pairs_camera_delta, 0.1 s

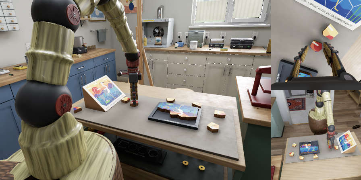R -7 56 1060, 3 92 38, -2 -38 93, 61. Base. Camera 1359, -3 -92 -38

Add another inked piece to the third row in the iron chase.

position x=+0 y=+6 z=+2 rotation rx=+0.1 ry=+0.0 rz=+0.0 | base forward=+0 left=+0 turn_left=+0.0
